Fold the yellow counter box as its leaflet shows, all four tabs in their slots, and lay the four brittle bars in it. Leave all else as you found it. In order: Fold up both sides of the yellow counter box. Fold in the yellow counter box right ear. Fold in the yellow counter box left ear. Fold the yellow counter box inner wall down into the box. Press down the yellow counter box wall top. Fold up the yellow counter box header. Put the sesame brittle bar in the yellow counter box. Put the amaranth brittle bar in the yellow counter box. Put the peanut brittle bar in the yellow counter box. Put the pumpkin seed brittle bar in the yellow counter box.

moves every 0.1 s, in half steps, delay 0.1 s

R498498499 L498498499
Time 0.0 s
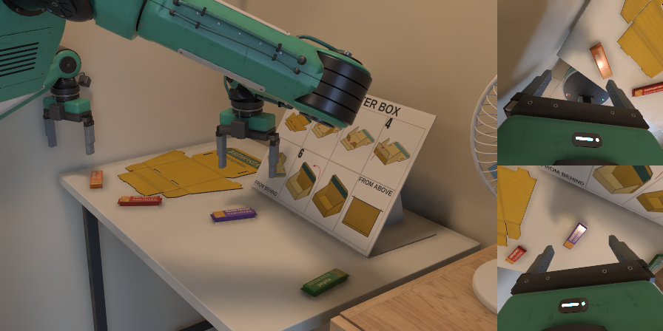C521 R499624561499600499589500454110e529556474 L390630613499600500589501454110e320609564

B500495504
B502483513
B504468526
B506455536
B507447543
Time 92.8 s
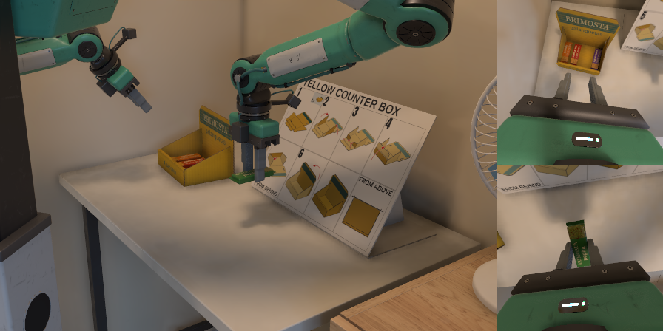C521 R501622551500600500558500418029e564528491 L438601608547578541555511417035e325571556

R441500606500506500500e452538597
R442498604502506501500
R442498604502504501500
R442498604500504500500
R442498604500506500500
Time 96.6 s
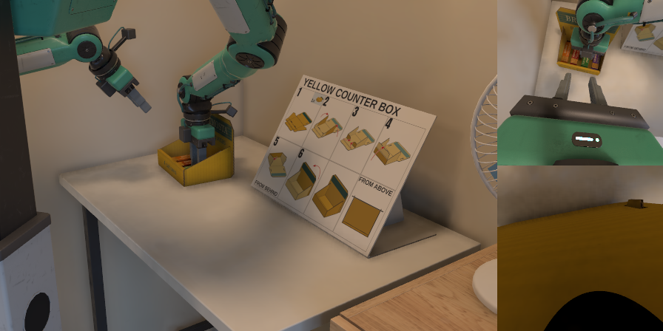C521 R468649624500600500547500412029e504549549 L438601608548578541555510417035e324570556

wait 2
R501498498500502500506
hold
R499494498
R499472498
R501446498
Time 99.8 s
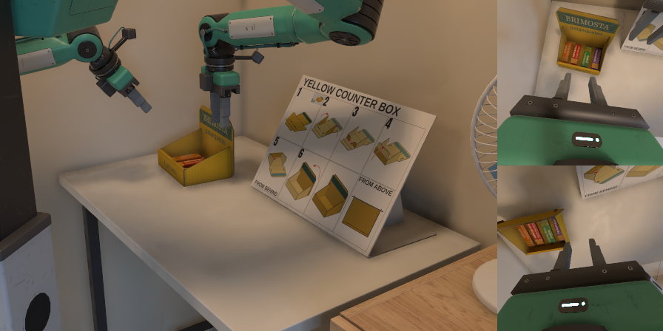C521 R484609597500600500547500412035e545534529 L438601608547578541555511417035e324571556

done
